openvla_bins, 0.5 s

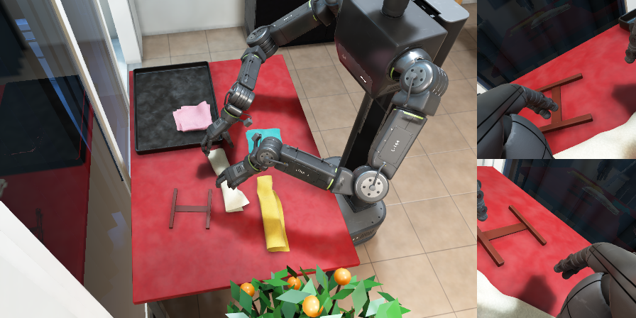R -67 -35 1337, 6 74 67, -94 27 -21, 80, tips 12 -7 104, 20 85 106, 5 86 105, -8 34 55, -18 33 50. L -19 67 1261, -8 42 91, 94 -27 20, 81, tips 12 8 104, 20 -88 105, 6 -87 105, -8 -34 56, -18 -33 50. Base. Camera 1161, 1 -59 -81

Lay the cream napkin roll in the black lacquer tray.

127 150 158 128 128 128 251 128 128 128 128 128 128 128 128 128 128 128 128 128 128 128 128 150 158 128 128 128 255 128 128 128 128 128 128 128 128 128 128 128 128 128 128 128 128 128 128
